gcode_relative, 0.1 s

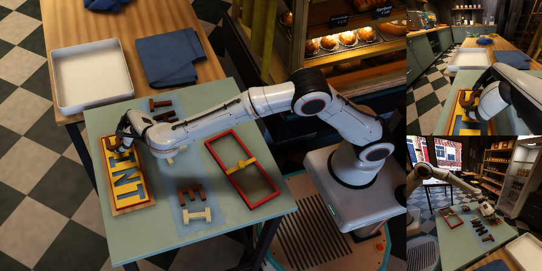R 809 -315 901, 56 -18 -81, -25 -97 4, 32, tips 22 30 177, 21 102 178, 9 64 89, -14 60 79, -31 60 72. Base. Camera 783 479 1995, -19 -54 -82, -95 31 2

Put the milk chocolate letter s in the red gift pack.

G91 G1 X0.4 Y-0.1 Z-0.6 A0.0 B0.0 C0.0 S16.8
